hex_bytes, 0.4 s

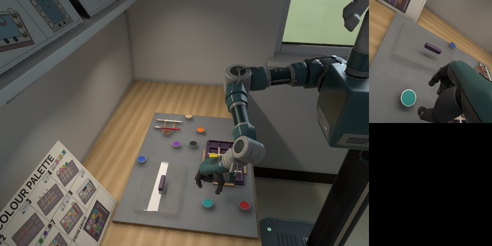R 90 716 643, 0 100 1, -90 0 44, 29, tips 15 16 124, 15 77 126, 6 43 74, -10 40 66, -22 39 59. Base. Camera 798, 1 57 82, 100 -1 0

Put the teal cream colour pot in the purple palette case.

8D97C689E8057FD766B20800800800800800800800800800800800800800800800800800800
